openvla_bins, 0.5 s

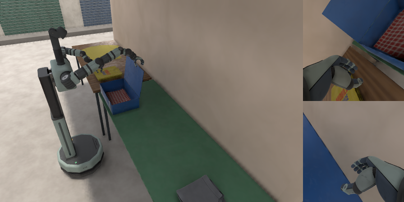R -125 -361 1956, 9 75 65, 80 -45 40, 51, tips 12 7 104, 18 71 105, 3 71 105, -10 72 102. L -611 -343 2309, 5 79 62, -93 27 -26, 25, tips 12 -21 105, 18 -58 105, 3 -58 105, -11 -59 103. Base. Camera 1330, 2 -80 -59

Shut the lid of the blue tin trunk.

133 142 141 128 128 128 138 128 130 128 128 127 128 128 126 128 128 126 128 128 128 128 128 128 128 80 128 128 128 128 128 128 128 128 128 128 128 128 128 128 128
